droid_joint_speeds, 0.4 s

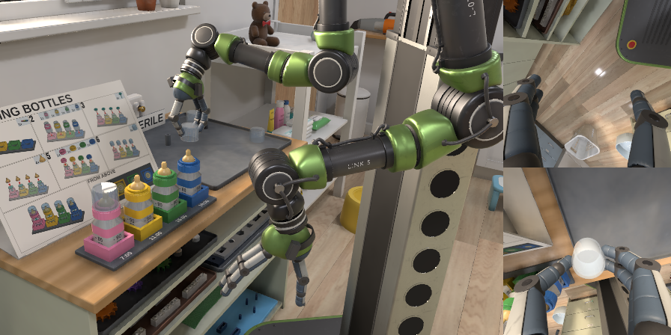R joints 35 -15 116 38 -88 108, 362 -339 138, -1 -1 -100, -77 -63 1, 39, tips 0 -27 144, 12 28 146, -12 29 146. L joints 0 -29 107 0 -100 0, 257 219 23, 30 0 -95, -95 0 -30, 126, tips 0 75 145, 12 -74 147, -12 -74 147. Torso joints 689. Base. Camera 429 911 592, -18 -89 -41, -98 17 5

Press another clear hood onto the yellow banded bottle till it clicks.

[-0.84, 0.02, 0.14, -0.29, 0.34, 0.78, 0.81, 0.000, 0.000, 0.000, 0.000, 0.000, 0.000, 0.000, 0.000, 0.000, 0.00, 0.00, 0.00, 0.00, 0.00, 0.00, 0.00, 0.000, 0.000, 0.000, 0.000, 0.000, 0.000, 0.000, 0.000, 0.000, 0.000, 0.000, 0.000, 0.000]
